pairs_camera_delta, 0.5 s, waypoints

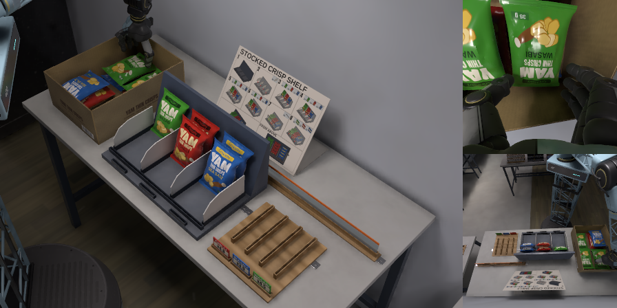R -369 -402 2309, -12 60 79, -64 -66 40, 99, tips 0 -63 176, 30 58 178, 0 59 178, -30 59 178. Base. Camera 1472, 0 -70 -72

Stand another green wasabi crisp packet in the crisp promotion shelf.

position x=-1 y=+12 z=+15 rotation rx=+1.1 ry=-0.7 rz=+0.8 grip=-4 thumb thumb_x=+0 thumb_y=+3 thumb_z=+0 index index_x=+0 index_y=+0 index_z=+0 middle middle_x=+0 middle_y=-1 middle_z=+0 ring ring_x=+0 ring_y=+0 ring_z=+0 | base forward=+0 left=+0 turn_left=+0.0
